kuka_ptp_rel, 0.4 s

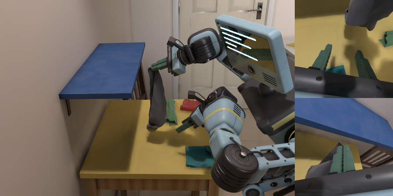R joints 170 4 -89 80 -117 107 -140, 613 -29 340, 82 -37 -43, 1 -74 67, 2. L joints 143 33 -78 131 65 -84 74, 511 44 119, 66 -30 -69, -42 -91 -1, 51. Torso joints 175. Base. Camera 563 1013 715, 7 -90 -44, -100 -6 -5

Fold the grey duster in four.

R: PTP_REL {A1 -2.10, A2 0.51, A3 3.32, A4 0.15, A5 -1.08, A6 1.62, A7 11.01}
R: GRIP(2.9)
